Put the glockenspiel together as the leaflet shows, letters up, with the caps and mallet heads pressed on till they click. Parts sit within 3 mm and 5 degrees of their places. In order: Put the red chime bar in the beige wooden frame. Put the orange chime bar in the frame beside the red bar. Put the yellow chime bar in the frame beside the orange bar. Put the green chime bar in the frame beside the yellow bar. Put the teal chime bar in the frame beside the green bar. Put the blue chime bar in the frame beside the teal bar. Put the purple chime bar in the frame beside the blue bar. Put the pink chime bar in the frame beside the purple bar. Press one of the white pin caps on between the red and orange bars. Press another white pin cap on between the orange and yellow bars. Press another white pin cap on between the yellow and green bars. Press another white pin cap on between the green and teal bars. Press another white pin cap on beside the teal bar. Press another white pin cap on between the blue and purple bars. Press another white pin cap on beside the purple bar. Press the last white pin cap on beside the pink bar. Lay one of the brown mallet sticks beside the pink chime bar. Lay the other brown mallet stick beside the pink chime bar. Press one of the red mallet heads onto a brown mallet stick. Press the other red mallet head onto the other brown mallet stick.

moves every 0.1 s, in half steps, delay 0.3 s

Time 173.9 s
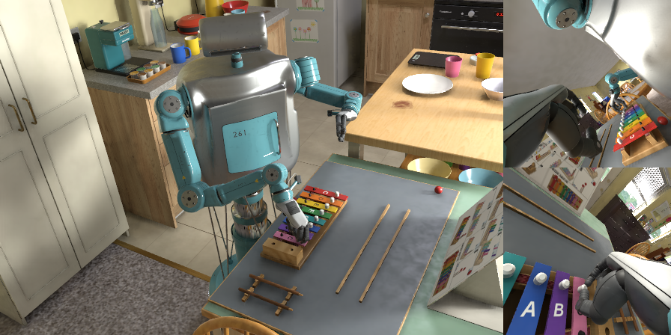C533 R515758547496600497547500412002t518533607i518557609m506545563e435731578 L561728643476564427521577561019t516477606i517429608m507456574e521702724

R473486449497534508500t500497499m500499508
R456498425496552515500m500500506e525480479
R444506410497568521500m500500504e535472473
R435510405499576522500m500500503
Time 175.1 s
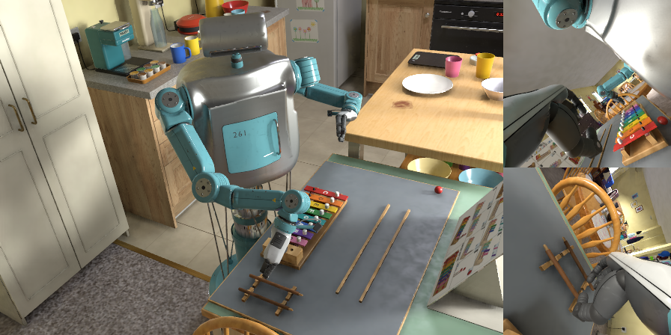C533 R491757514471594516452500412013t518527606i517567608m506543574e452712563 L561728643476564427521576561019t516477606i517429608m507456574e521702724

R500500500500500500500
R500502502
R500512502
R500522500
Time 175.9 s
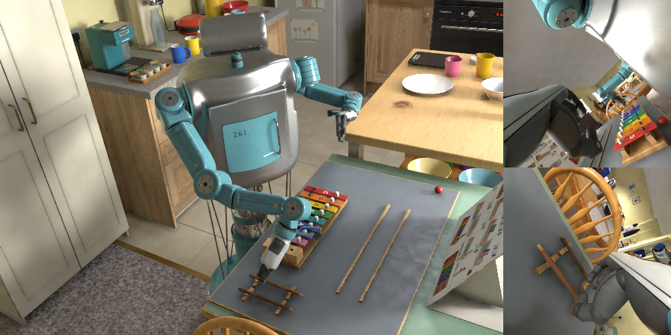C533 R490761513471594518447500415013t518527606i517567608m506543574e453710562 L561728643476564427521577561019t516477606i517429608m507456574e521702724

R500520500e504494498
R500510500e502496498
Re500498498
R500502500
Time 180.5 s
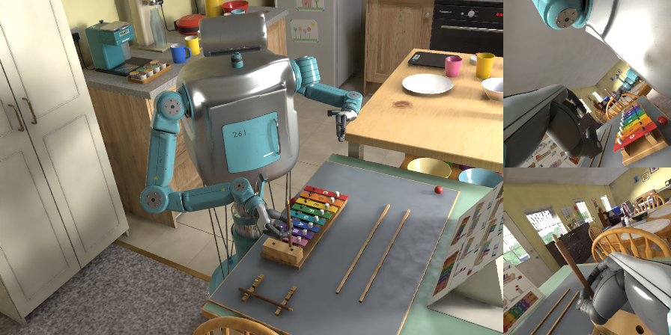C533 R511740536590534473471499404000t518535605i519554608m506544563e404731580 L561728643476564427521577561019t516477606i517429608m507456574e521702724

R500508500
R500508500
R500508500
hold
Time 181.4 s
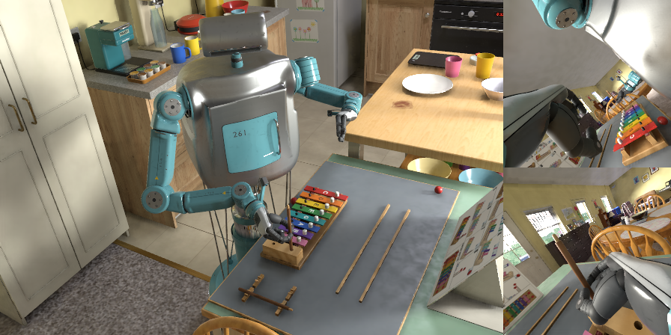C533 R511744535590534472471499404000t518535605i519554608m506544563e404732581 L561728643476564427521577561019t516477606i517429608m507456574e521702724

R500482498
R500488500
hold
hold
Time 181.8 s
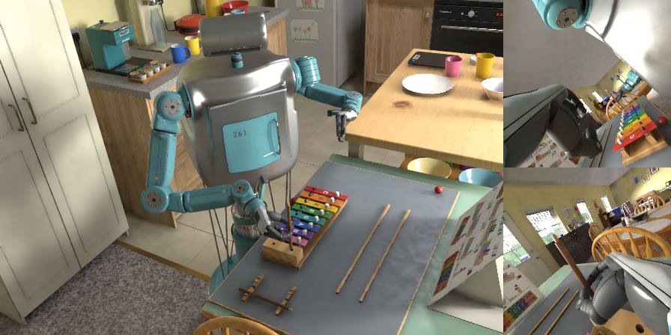C533 R511741535590534472471498404000t518535605i519554608m506544563e404732581 L561728643476564427521577561019t516477606i517429608m507456574e521702724

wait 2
R500504500
R500510500
R500512500498500500500
R500510500e500498498
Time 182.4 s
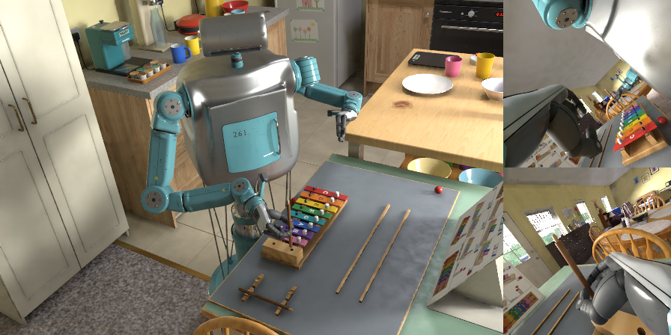C533 R511740535590534472471498404000t518535605i519554608m506544563e404732580 L561728643476564427521577561019t516477606i517429608m507456574e521702724

R500508500
R500506500
R500508502
R500508500
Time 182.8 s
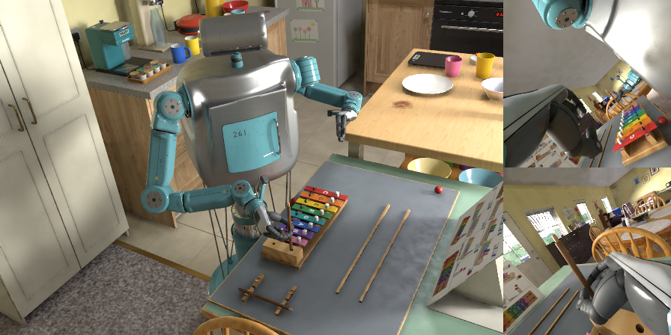C533 R511742535590534472471498404000t518535605i519554608m506544563e404732581 L561728643476564427521577561019t516477606i517429608m507456574e521702724

R500506500
hold
hold
hold
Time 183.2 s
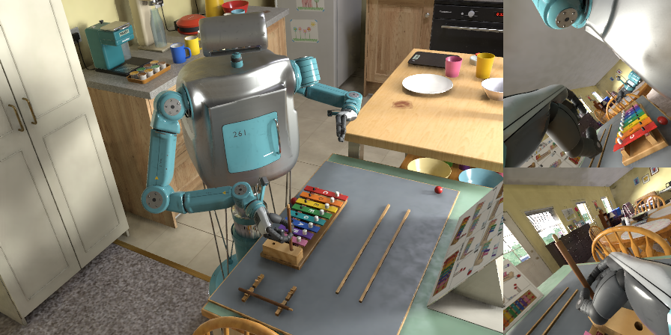C533 R511744535590534472471498404000t518535605i519554608m506544563e404732581 L561728643476564427521577561019t516477606i517429608m507456574e521702724

R500506500
R500512500502500500500
R500518500
R500520500
R500522500
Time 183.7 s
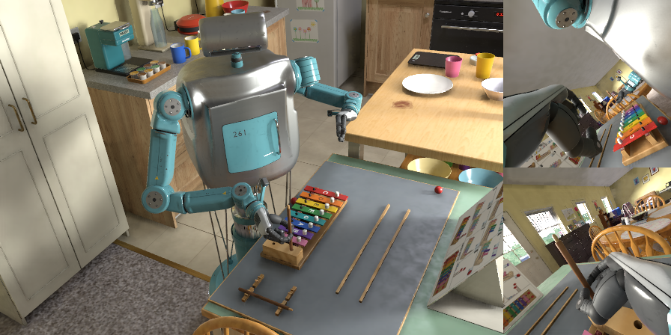C533 R511745535590534472471498404000t518535605i519554608m506544563e404732581 L561728643476564427521577561019t516477606i517429608m507456574e521702724

R500520500
R500516500
R500512500
R500510500
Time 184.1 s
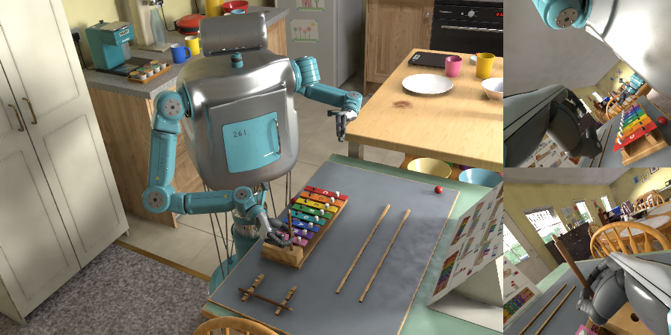C533 R512749535590534472471499404000t518535605i519554608m506544563e405733583 L561728643476564427521577561019t516477606i517429608m507456574e521702724

R500506500
hold
hold
Rt500505498i501495497
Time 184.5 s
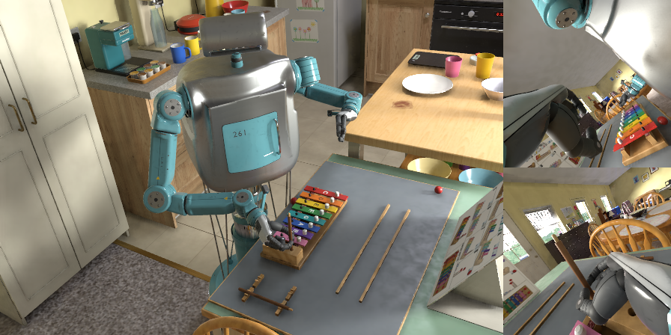C533 R512751535590534472471499404000t518535605i519554608m506544563e405734584 L561728643476564427521577561019t516477606i517429608m507456574e521702724

Rt500502499i500498499
Rt500499500i500501500
Rt500498500i500501500
Rt500498500i500501500
Rt500497500i500502500
Rt500494500i499507499m500500502
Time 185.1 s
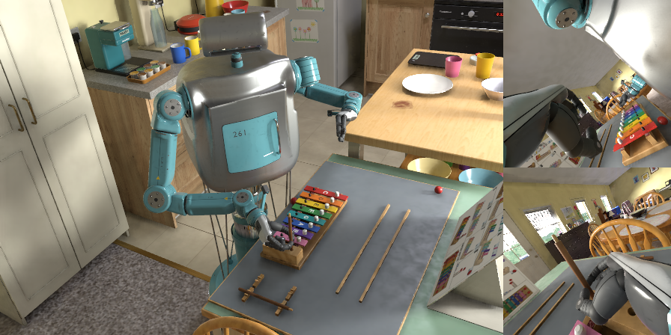C533 R512751535590534472471499404001t518534606i519556608m506544563e405734584 L561728643476564427521577561019t516477606i517429608m507456574e521702724

Rt500493501i499509499m500499506
Rt500497501m500500506
Rt500501500m500500506
R498500500t500502500m500500505
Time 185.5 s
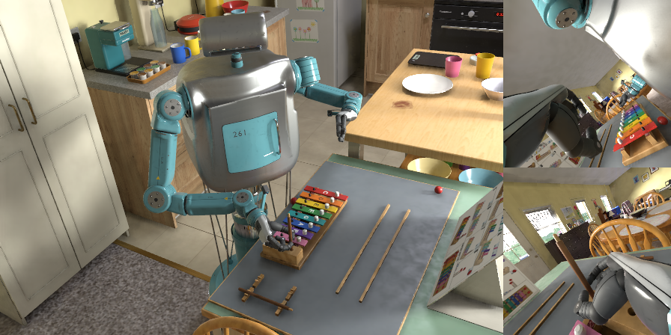C533 R512752535590534472471498404008t518529606i518561608m506544565e405734584 L561728643476564427521577561019t516477606i517429608m507456574e521702724

R488496502e487494494
R476490503501500504500m500500502
R463486493506504513500m500500501
R455486478510508527500
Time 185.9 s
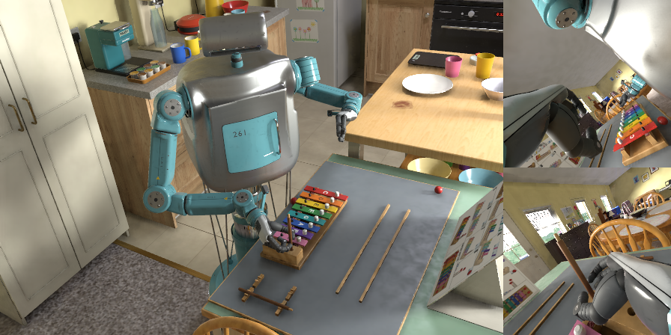C533 R511751536590534472471499404011t518528606i518566607m506544572e405734584 L561728643476564427521577561019t516477606i517429608m507456574e521702724

R456488453516510544500e495468444
R457490433522514560500e523460425
R458492421529516569500e548456417
R459492417533516572500e566452419
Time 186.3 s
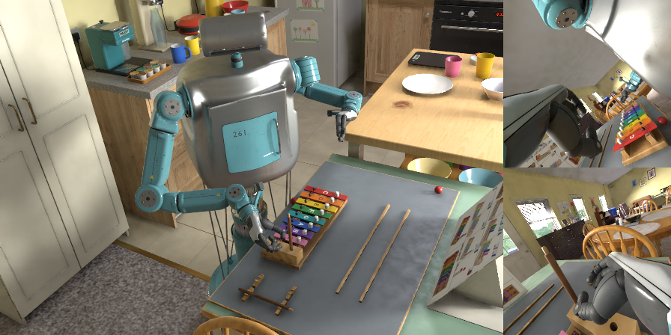C533 R503749532583548471468499405011t518529606i518566607m506543574e400730581 L561728643476564427521577561019t516477606i517429608m507456574e521702724

R459492415535516572500e581446423
R459494417537516570500e588442432
R464502426534516560500e584444447
R472510439528512549500
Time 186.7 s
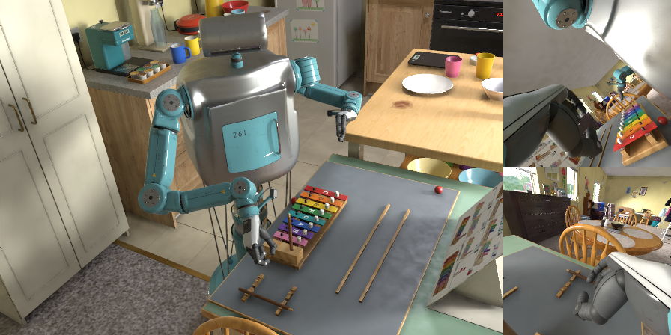C533 R492749515545586478457499410011t518529606i518566607m506543574e408721564 L561728643476564427521577561019t516477606i517429608m507456574e521702724

R481526460518508532500
R489538479510504517500
R495538493503502508500
R498526498
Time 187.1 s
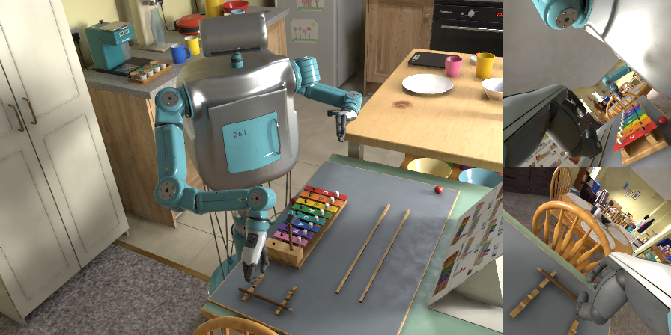C533 R484751501505600497449500414011t518529606i518566607m506543574e425710553 L561728643476564427521576561019t516477606i517429608m507456574e521702724

R500514500
hold
hold
hold
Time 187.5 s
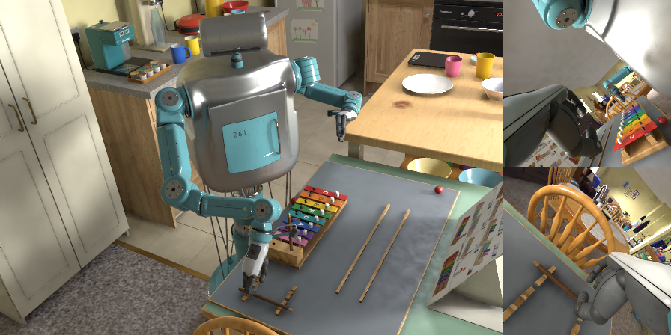C533 R483758500500600500447500415011t518529606i518566607m506543574e430710553 L561728643476564427521576561019t516477606i517429608m507456574e521702724

R500510500
R500522500
R498536500
R498544500
R500542500
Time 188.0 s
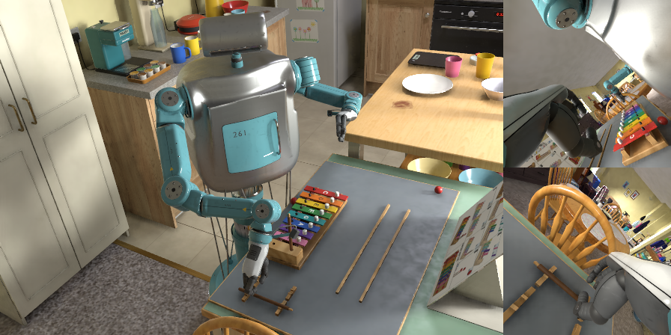C533 R483759500500600500447500415011t518529606i518566607m506543574e430710553 L561728643476564427521577561019t516477606i517429608m507456574e521702724

R500534502
R500522502
R500512500
hold
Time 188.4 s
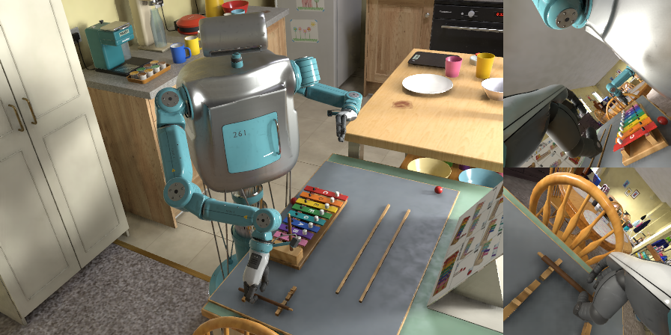C533 R482767500500600500447500415011t518529606i518566607m506543574e431713556 L561728643476564427521576561019t516477606i517429608m507456574e521702724

hold
hold
Rt500505500i500496500
hold
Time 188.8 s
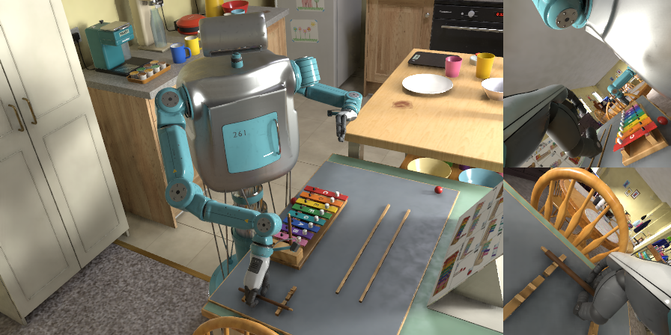C533 R483770500500600500447500415011t518529606i518566607m506543574e432714556 L561728643476564427521577561019t516477606i517429608m507456574e521702724

Ri501495500
Ri501495500
Rt500501500i501495500
Rt500501500i500495500
Rt500502500i500495500
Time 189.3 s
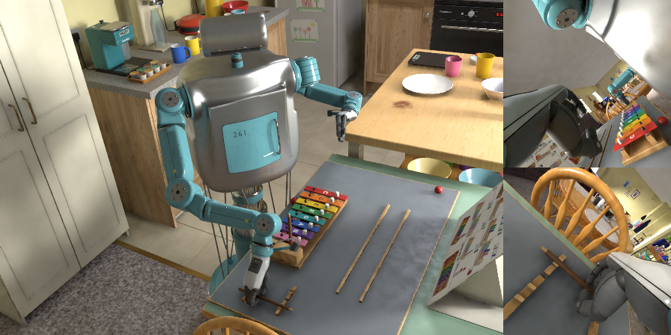C533 R482770500500600500447500415004t518533606i518561607m506543574e432714556 L561728643476564427521577561019t516477606i517429608m507456574e521702724

Rt500503500i499500500
Rt500500499i500499499
Rt500502498i501496498m500500499
Rt500505496i501493496m500500497
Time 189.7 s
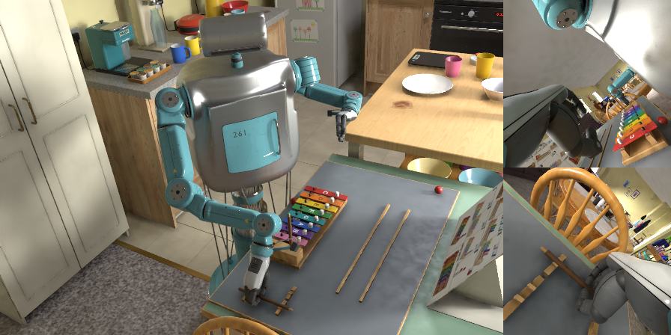C533 R482770500500600500447500415000t518535607i518556608m507543574e432714556 L561728643476564427521577561019t516477606i517429608m507456574e521702724

Rt501506497
R502490500t501506497i501493497m500500497
R502472500t501506498m500500497
R507444489497496494500m500500497
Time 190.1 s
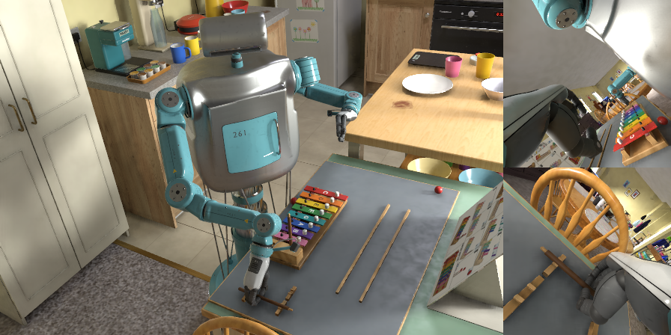C533 R482770500500600500447500415000t518535605i519556607m507544572e432714556 L561728643476564427521576561019t516477606i517429608m507456574e521702724

R517414476495492489500m500500497e485468476
R535394457489484479500m500500497e486460470
R551388443484478470500e490460473
R563388440483472464500m500500497e491464477
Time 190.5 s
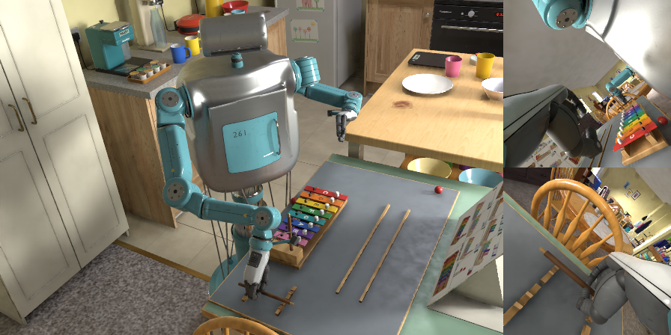C533 R484762498503600498449500414000t518535606i519555608m507544568e430712555 L561728643476564427521577561019t516477606i517429608m507456574e521702724

R568386445483470458500e493466481
R567390457484470456500e492472485
R565392470486470455500m500501499
R558410482490470457500
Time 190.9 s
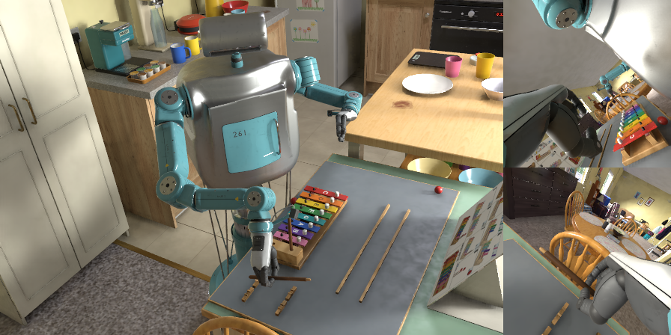C533 R496738486526596490465500406000t518535606i519555608m507544565e428704549 L561728643476564427521577561019t516477606i517429608m507456574e521702724

R550438494492472457500
R541468505495474458500
R534490516497474460500
R528502527499474462500
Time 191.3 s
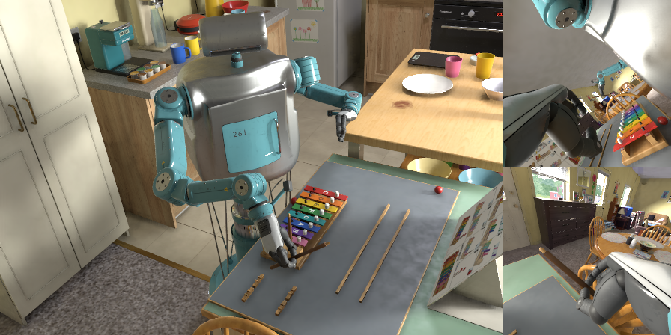C533 R511716481557582492486500401000t518535606i519555608m507545563e427699547 L561728643476564427520577561019t516477606i517429608m507456574e521702724

R520506534501476464500
R513506539502478466500
R506506544504480467500
R498506551506480469500e460526519
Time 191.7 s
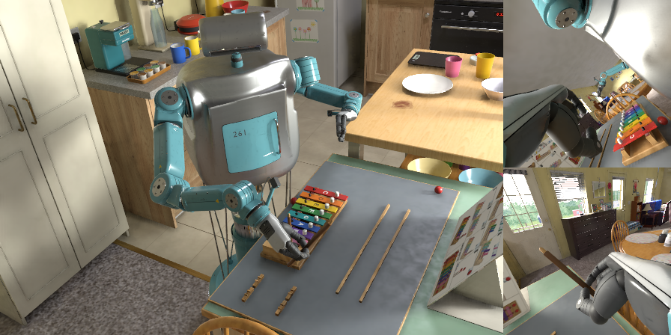C533 R519713486578562504506500400000t518535606i519555608m507545563e424704549 L561728643476564427521577561019t516477606i517429608m507456574e521702724

R491504554506480471500
R487504558507480473500
R482504563507482473500
R478504567507484475500
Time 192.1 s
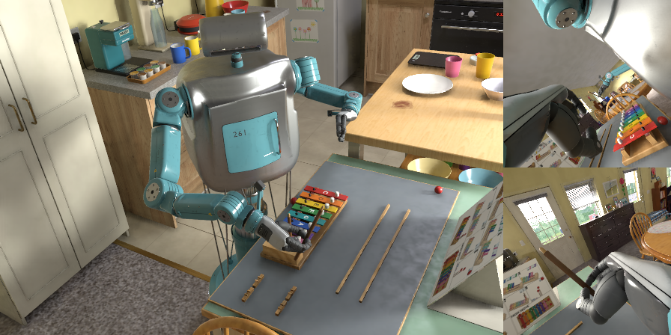C533 R520713496589542519520500402000t518535606i519555608m507545563e417711553 L561728643476564427521577561019t516477606i517429608m507456574e521702724

R473504570507484479500
R469504573508484481500
R467504575508486481500
R465506577506488483500
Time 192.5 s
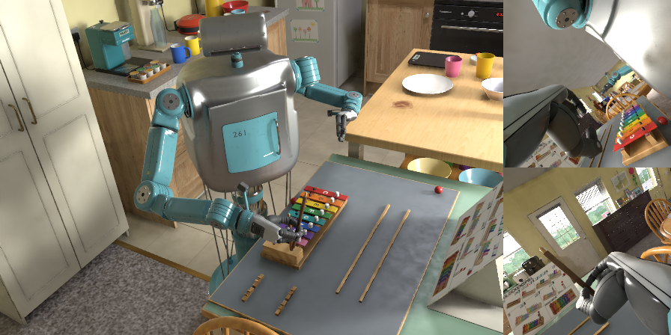C533 R515713510592524531532500405000t518535606i519555608m507545563e407716559 L561728643476564427521577561019t516477606i517429608m507456574e521702724

R462512581506488485500
R460524582506488487500
R462542579506490487500
R467558571505492489500
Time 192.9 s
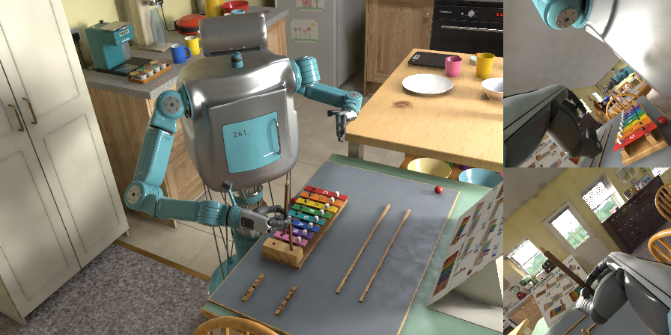C533 R508714527591510541541500409000t518535606i519555608m507545563e397721569 L561728643476564427521577561019t516477606i517429608m507456574e521702724

R475568556503494494500
R482572535501496496500
R492570517
R499558506
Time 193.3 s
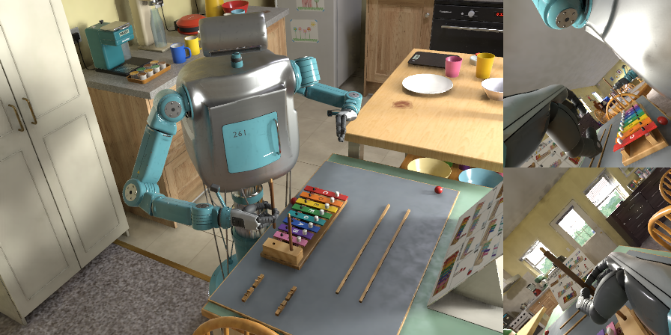C533 R500723543589501546546500411000t518535606i519555608m507545563e390729585 L561728643476564427521577561019t516477606i517429608m507456574e521702724

R500540502
R500522500
hold
hold
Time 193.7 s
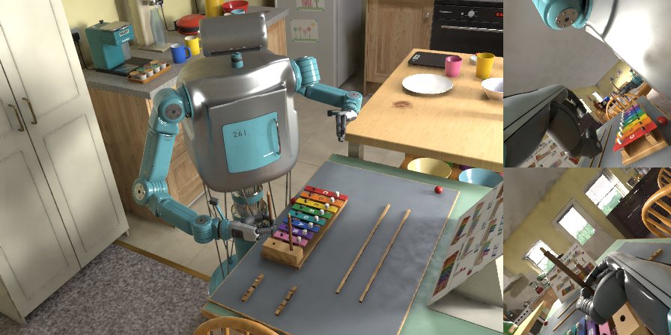C533 R498737546588500547547500412000t518535606i519555608m507545563e394735596 L561728643476564427521576561019t516477606i517429608m507456574e521702724

R500500500
hold
R500502500
R502508498502500502500
R502512498
R500512498502500500500
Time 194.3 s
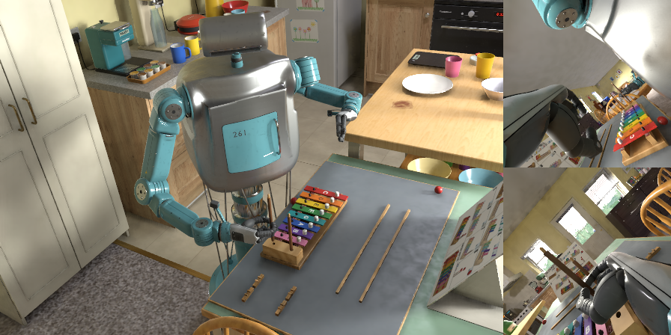C533 R498739546588500547547500412000t518535606i519555608m507545563e395735597 L561728643476564427521577561019t516477606i517429608m507456574e521702724

R500510500
R500508500
R500508500
R500508500
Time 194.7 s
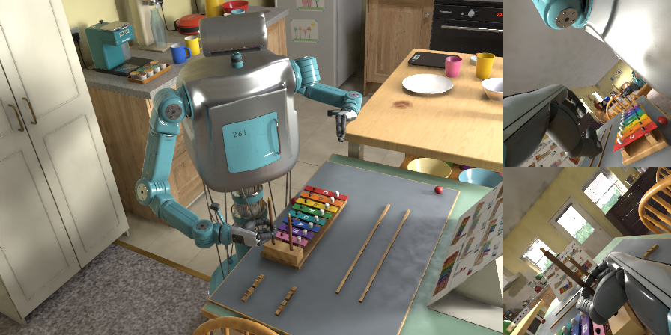C533 R498741546588500547547501412000t518535606i519555608m507545563e396736597 L561728643476564427521577561019t516477606i517429608m507456574e521702724

R500508500
hold
hold
hold
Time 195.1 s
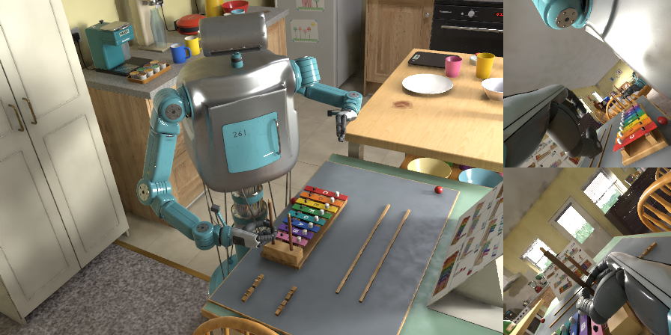C533 R498743546588499548548501412000t518535606i519555608m507545563e397736598 L561728643476564427521577561019t516477606i517429608m507456574e521702724

R500506500
R500512500i502493496
R500516500
R500518500
R500520500
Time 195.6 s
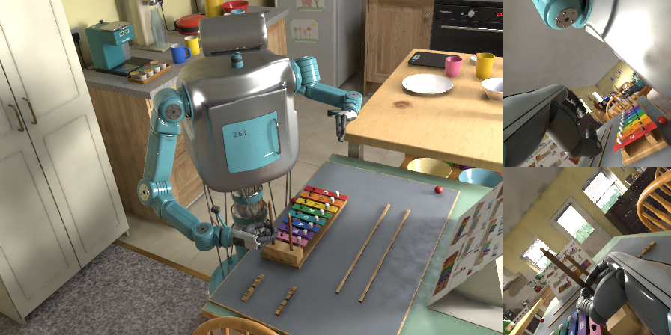C533 R498744546588499548548501412000t518535606i519555608m507545563e398736598 L561728643476564427521577561019t516477606i517429608m507456574e521702724

R500522500
R500518500
R500512500
R500508500
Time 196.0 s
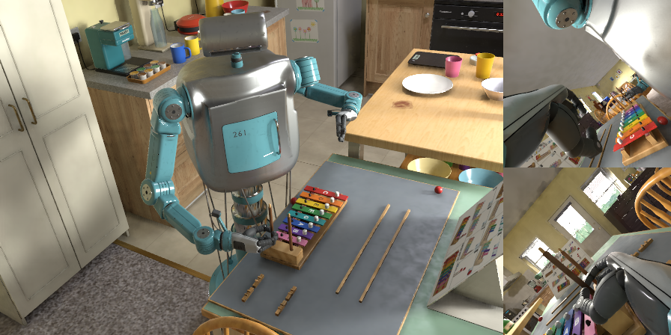C533 R498748546588499547547501412000t518535606i520555608m507545563e399737599 L561728643476564427521577561019t516477606i517429608m507456574e521702724

R500506500
hold
hold
hold
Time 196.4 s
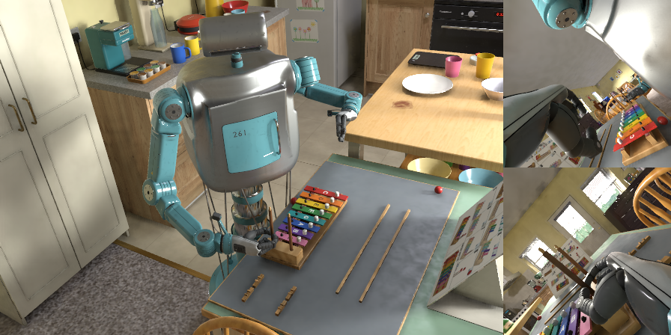C533 R498750546588499547547501412000t518535606i520555608m507545563e401738600 L561728643476564427521577561019t516477606i517429608m507456574e521702724

Rt500503499i500496498 L511504493t500503500i500497500
R498500498t501500500i500499500 L524510481502500500500
R489500493t500499500i500501500 L546518464506500497500
R475500491498500500500t500499500i500502500 L566526451510500497500e576540480
R451494496488502504500t500498500i500502499e463490507 L585532439514500496500e594550466
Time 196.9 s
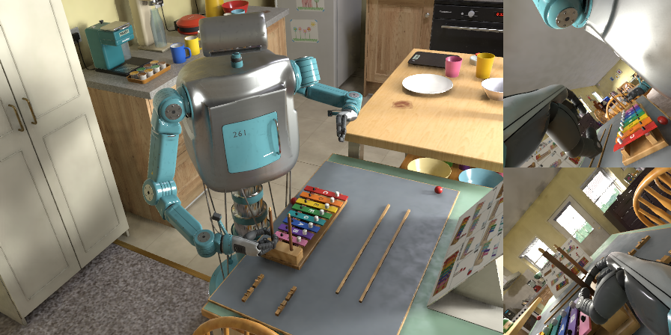C533 R498750546588499547547501412000t518535606i520555608m507545563e401738600 L562728642476564427521577561020t516478606i517429608m507456574e522703724

R431486509476504505500t500496501i500505500m500500502e443484523 L596534431517500494500
R411476530461508509500t499493501i498509500m500499506 L600534433523498491500
R399468547449510513500t499496500m500498507 L603536436525498491500
R391464560442510516500i498504500m500499507 L605538440529498488500
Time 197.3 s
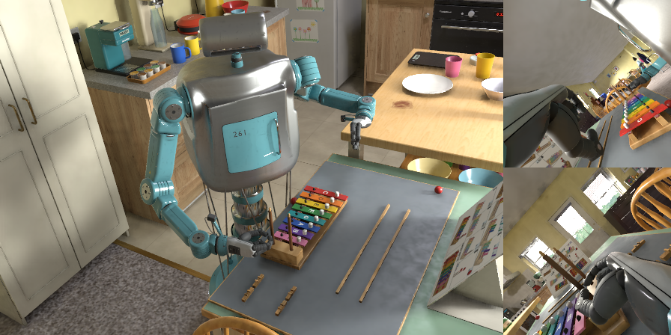C533 R492750545588502547547499412002t518533606i520557608m507545563e397737600 L575734633477569432522572566024t516480606i517426608m507456574e538711720

R385462565438510518500m499500505 L608536444533498488500
R384462567436510518500 L609536450535498487500e618458443
R384462567436510520500 L610538458536500485500
R386464569436510522500m500500501 L613540465540500485500
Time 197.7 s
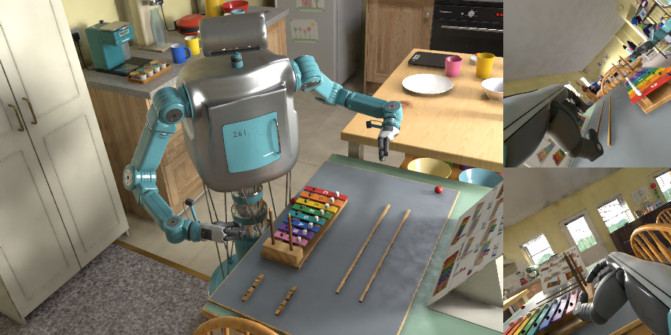C533 R471745553590525536542472414011t517528607i518565608m507543571e381730616 L598742619481582445526558577024t516480606i517426608m507456574e564713710

R386466569439510524500 L611538472542498484500
R393468564444510523500 L599532483540498485500
R403470559448510521500 L584526493534498486500
R408474554450508520500 L566520500529500488500
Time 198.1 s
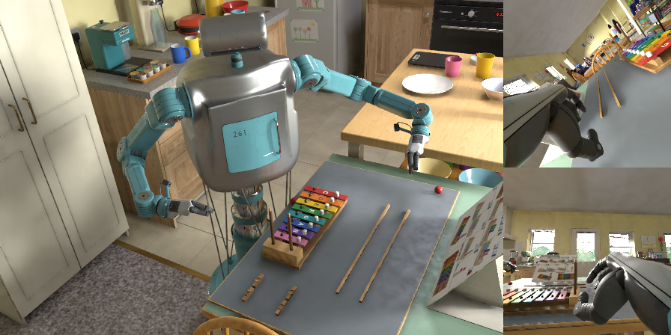C533 R446738566586551510543441432011t517528607i518565608m506543573e374718643 L622750611489595469530533589024t516480606i517426608m507456574e588703696

R412476554454508522500e540466561 L548514500521500491500
R425480546462508519500e534472546 L528508500511500495500
R447486531473506513500e523484525 L510504501506500497500
R472494518485502508500
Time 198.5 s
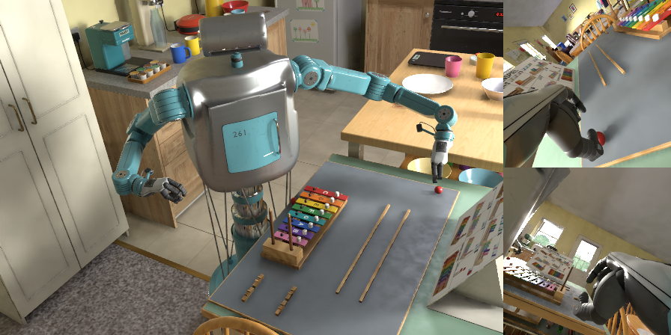C533 R424731578575563480550426455011t517528607i518565608m506543574e382708664 L640756610498600494532506595024t516480606i517426608m507456574e600696679

R489500505
R496500501
hold
hold
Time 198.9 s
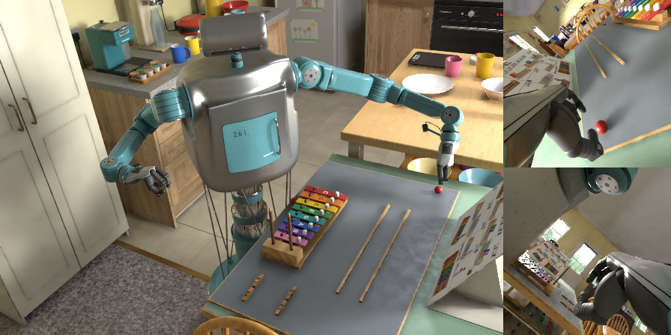C533 R412728584567565464557424469011t517528607i518565608m506543574e387704671 L644757610500600500532500595024t516480606i517426608m507456574e601695675

L500510498
L499524496
L498538496
L498544498
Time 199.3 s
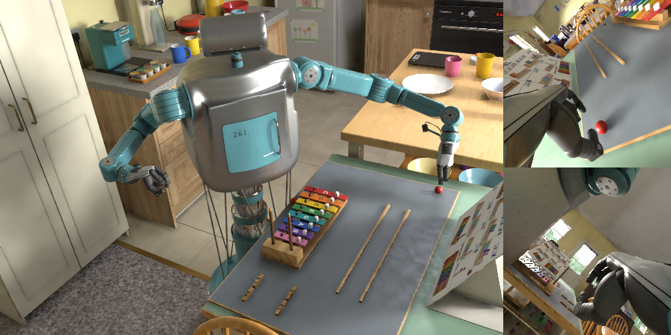C533 R411728584567565464557424469011t517528607i518565608m506543574e387704671 L644758610500600500532500595024t516480606i517426608m507456574e601695675

L500542500
L500534500
L500522500
L500512500
